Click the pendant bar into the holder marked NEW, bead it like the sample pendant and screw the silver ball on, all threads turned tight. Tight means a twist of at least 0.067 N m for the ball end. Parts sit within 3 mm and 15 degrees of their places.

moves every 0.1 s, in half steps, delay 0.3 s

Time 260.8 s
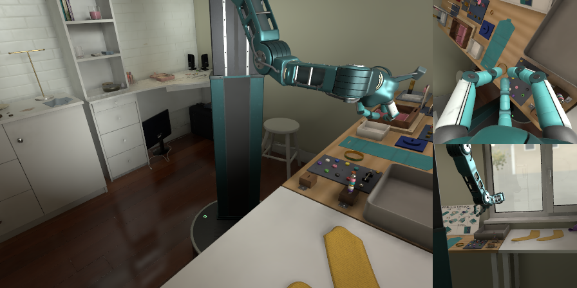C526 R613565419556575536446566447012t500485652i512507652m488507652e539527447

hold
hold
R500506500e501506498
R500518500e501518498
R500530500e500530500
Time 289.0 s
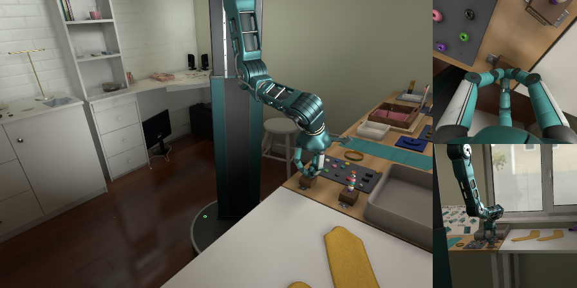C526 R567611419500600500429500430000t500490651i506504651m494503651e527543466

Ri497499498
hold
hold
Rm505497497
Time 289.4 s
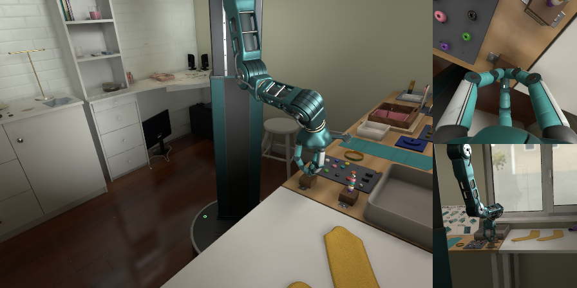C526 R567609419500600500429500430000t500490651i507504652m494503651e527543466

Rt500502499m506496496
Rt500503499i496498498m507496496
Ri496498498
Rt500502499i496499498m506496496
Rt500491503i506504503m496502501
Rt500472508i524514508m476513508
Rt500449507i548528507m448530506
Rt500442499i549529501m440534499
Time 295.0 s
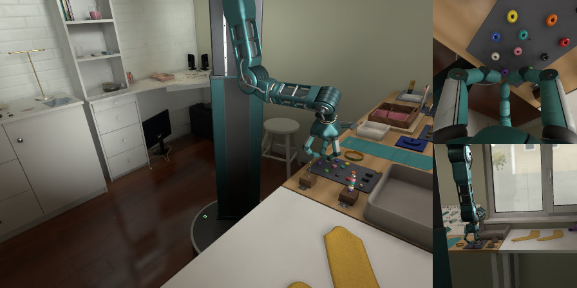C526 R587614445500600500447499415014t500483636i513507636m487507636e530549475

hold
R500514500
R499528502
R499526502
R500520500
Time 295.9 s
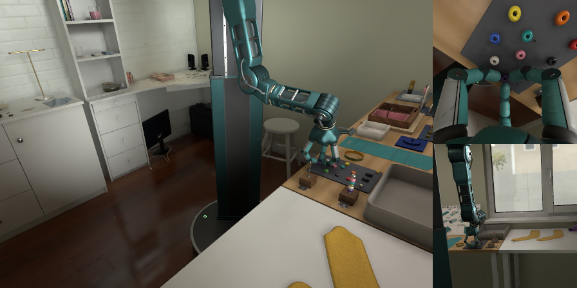C526 R587620445499600500447500415018t500483637i515509637m485509637e530549474

Rt500505500i495497500m504497500
Rt500505500m505497500
Rt500505500i495497500m505497500
Rt500504500i495497500m505497500
Rt500501499i497498498m503498498
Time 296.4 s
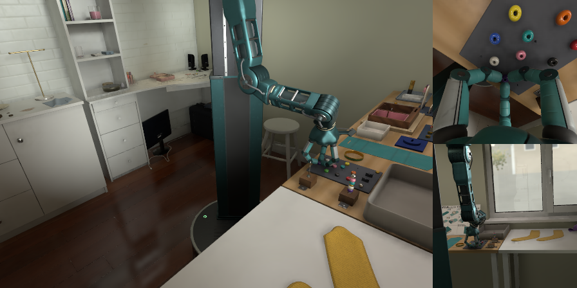C526 R587620445500600500447500415011t500486637i512507637m488507637e530549474

Rt500503496i495497494m505497494
Rt500505495i492496492m508495492
hold
Ri492496494m508496494
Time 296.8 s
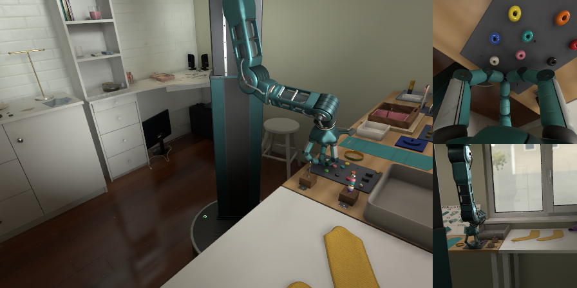C526 R587620445500600500447500415008t500488637i511506638m489506638e530549474

hold
hold
R500480500
R498458499
R496448495
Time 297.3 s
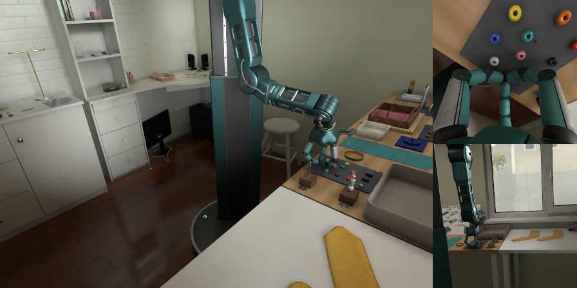C526 R587620445500600500447500415009t500488637i511506637m489506637e530549474

R490448486500504500500
R475446468500510500500
R461444449500514500500
R453442437502518501500
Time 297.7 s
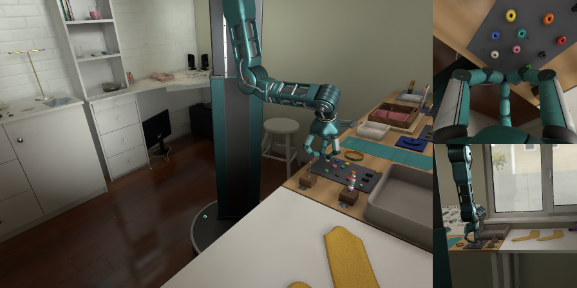C526 R586611444500600499446499416009t500488637i511506637m489506637e529549475

R449446434502520501500
R450462433500518500500
R454484435499516502500
R463512450499512502500
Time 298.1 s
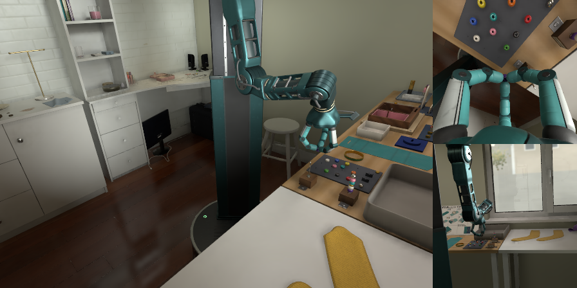C526 R577599432500600500437500423009t500488637i511506637m489506637e528549473

R477530469499508502500
R490524486
hold
hold
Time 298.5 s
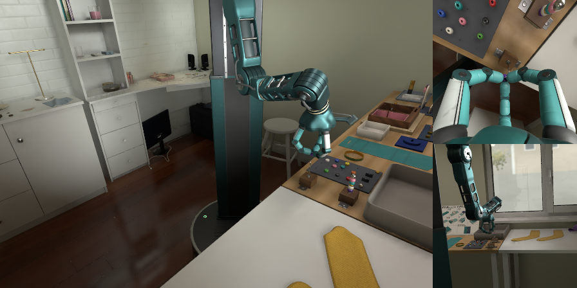C526 R568598420501600500429500430009t500488636i511506637m489506637e527548467

R499500502
hold
hold
hold
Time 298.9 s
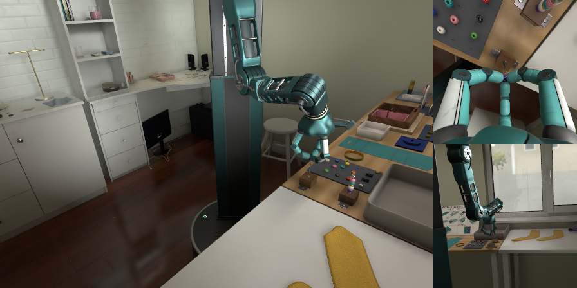C526 R568600419500600500428500430009t500488636i511506637m489506637e527548466

R500508500
R502516501
R502524501
R500530500
R500540500
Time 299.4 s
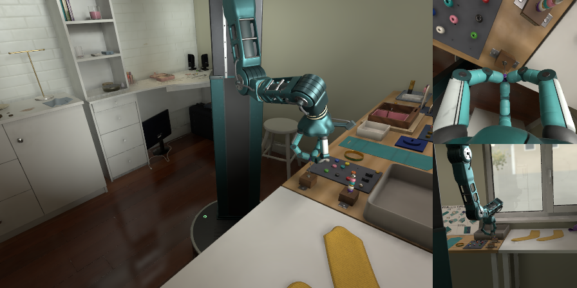C526 R568600419500600500428500430009t500488636i511506637m489506637e526548467

R500548500
R500542500
R500528500
R500514500
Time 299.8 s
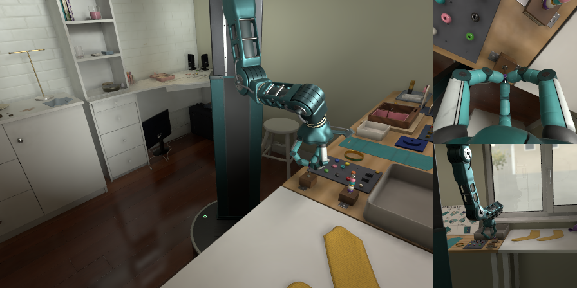C526 R568606419500600500428500430009t500488636i511506637m489506637e526548467

hold
hold
Rt500503498i494497496m506497496
Rt500501499i498499499m502499499
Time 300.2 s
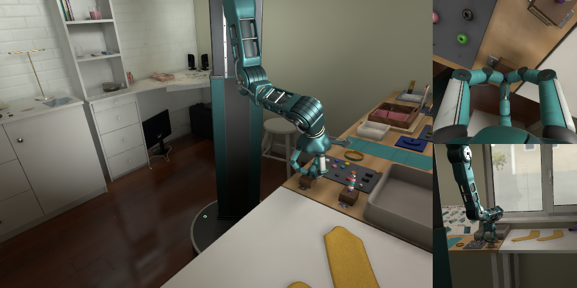C526 R568614419500600500428500430009t500488636i511506637m489506637e527548466

Rt500499500i501500500m499500500
Rt500498500i501501500m499501500
Rt500497500i502501500m498501500
Rt500496500i504502500m497502500
hold
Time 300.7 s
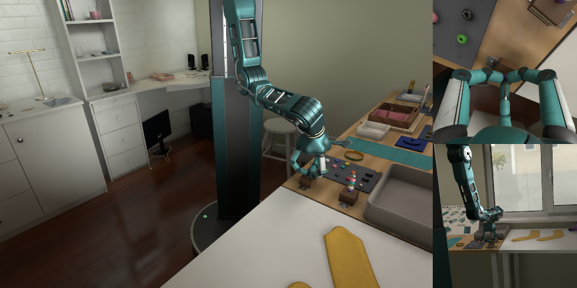C526 R568614419500600500428500430009t500487636i511506637m489507637e527548466

Rt500499500i502501500
hold
hold
R500474500
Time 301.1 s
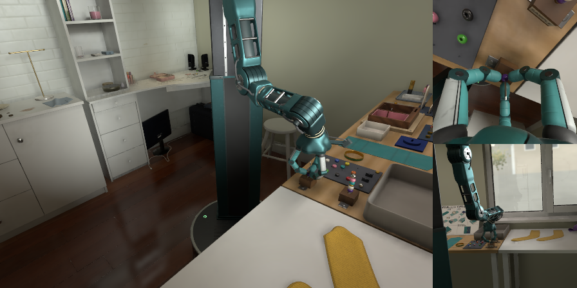C526 R568614419500600500428500430015t500484636i514508637m486508637e527548466

R500446500t500499500
R504436505500502500500
R510442514502504501500
R532476535502510501500
R554514556500518500500
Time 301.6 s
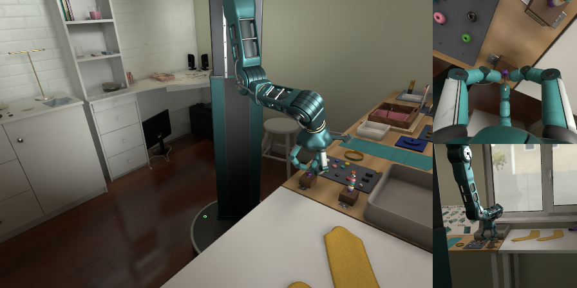C526 R568608419500600499428500430017t500483636i515509637m485508637e526548467

R562532566500524500500
R562534566500528500500
R557532560499528497500
R549530553499528497500
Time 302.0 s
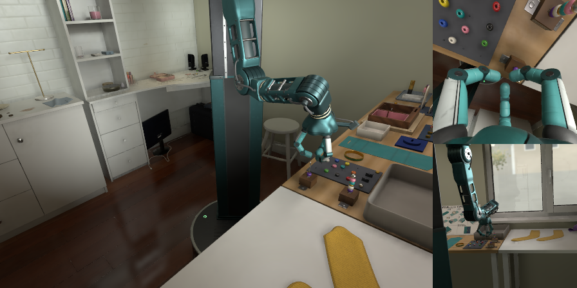C526 R573602425500600500424500435017t500482636i515509637m485508637e526549472

R544528547499530497500
R540524545501528498500
R536520537501524498500
R528514527499520497500
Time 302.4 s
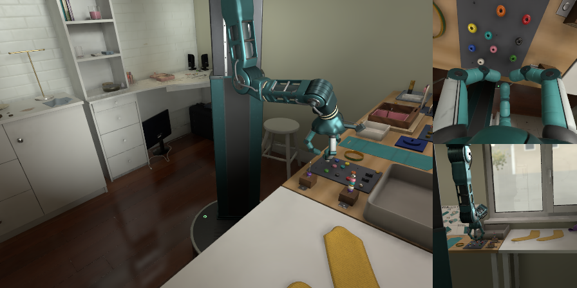C526 R587610440499600500411499454018t500482636i515509637m485508637e525550478

R514508516
hold
R500500500500500500500
R500500500
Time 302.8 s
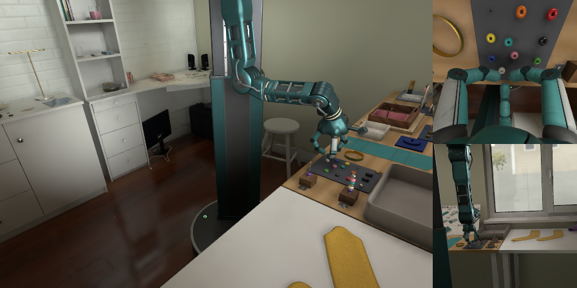C526 R595614448500600500404500471018t500482636i515509637m485508637e524550481

hold
hold
hold
R500514500
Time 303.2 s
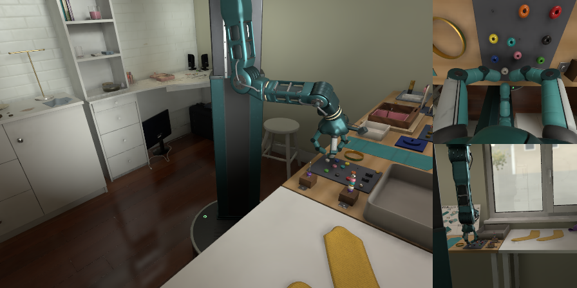C526 R595614449500600500404500472018t500482636i515509637m485508637e524550481

R501526498
R503526499
R503520499
R501512498
hold
